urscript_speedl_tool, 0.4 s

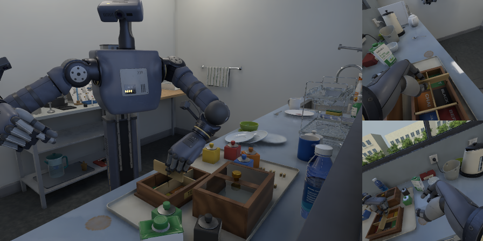R -306 184 545, 77 57 29, 36 -1 -93, 18, tips 15 24 124, 15 70 125, 6 44 75, -10 40 66, -21 39 60. L -31 339 682, -34 92 21, 57 2 82, 0, tips 15 -38 123, 17 -53 125, 7 -45 63, -10 -43 56, -22 -42 51. Base. Camera 431, 0 26 97, 100 0 0

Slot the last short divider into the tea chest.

speedl(in_tool([0.000, 0.000, 0.000, 0.00, 0.00, 0.00]), a=5) # right
rq_move(207) # right
set_thumb([0.000, 0.000, 0.000]) # right
set_index([0.000, 0.000, 0.000]) # right
set_middle([0.000, 0.000, 0.000]) # right
set_ring([0.000, 0.000, 0.000]) # right
set_little([0.000, 0.000, 0.000]) # right
speedl(in_tool([-0.013, 0.001, 0.021, -0.06, 0.07, -0.01]), a=5) # left
rq_move(254) # left
set_thumb([0.000, 0.000, 0.000]) # left
set_index([0.000, 0.000, 0.000]) # left
set_middle([0.000, 0.000, 0.000]) # left
set_ring([0.000, 0.000, 0.000]) # left
set_little([0.000, 0.000, 0.000]) # left
set_base([0.000, 0.000, 0.000])
